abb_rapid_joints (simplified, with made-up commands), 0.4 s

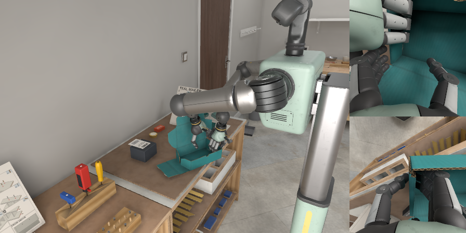R joints 78 30 -117 109 -62 -27 96, 418 -146 860, 11 -4 -99, 34 94 0, 5, tips 0 -4 144, 23 19 146, 0 18 146, -23 17 145. L joints 74 6 -98 73 -59 2 44, 499 -110 917, -11 -35 -93, 34 87 -37, 87, tips 0 53 145, 23 -52 147, 0 -52 147, -23 -51 147. Torso joints 869. Base. Camera -132 1039 1654, 54 -74 -40, -82 -58 -3
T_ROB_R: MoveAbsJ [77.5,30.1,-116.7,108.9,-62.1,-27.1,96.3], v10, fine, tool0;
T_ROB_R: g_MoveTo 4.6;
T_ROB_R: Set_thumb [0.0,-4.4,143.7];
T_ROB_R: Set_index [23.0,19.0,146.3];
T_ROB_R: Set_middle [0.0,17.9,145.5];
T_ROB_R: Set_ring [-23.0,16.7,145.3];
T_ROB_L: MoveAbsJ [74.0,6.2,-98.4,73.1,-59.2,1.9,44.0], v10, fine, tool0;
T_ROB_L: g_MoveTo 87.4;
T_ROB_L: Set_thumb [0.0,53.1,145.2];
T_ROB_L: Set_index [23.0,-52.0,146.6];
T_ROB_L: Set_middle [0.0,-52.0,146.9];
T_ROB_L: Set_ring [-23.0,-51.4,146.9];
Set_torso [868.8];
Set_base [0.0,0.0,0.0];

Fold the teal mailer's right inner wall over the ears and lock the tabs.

T_ROB_R: MoveAbsJ [77.4,29.9,-116.8,108.7,-62.1,-27.1,96.1], v10, fine, tool0;
T_ROB_R: g_MoveTo 0.3;
T_ROB_R: Set_thumb [0.0,4.8,139.4];
T_ROB_R: Set_index [23.0,13.3,144.7];
T_ROB_R: Set_middle [0.0,11.7,143.6];
T_ROB_R: Set_ring [-23.0,10.1,142.5];
T_ROB_L: MoveAbsJ [71.8,5.3,-99.8,69.7,-57.2,1.9,41.4], v80, fine, tool0;
T_ROB_L: g_MoveTo 88.0;
T_ROB_L: Set_thumb [0.0,53.3,145.1];
T_ROB_L: Set_index [23.0,-52.7,146.1];
T_ROB_L: Set_middle [0.0,-51.8,146.7];
T_ROB_L: Set_ring [-23.0,-51.8,146.9];
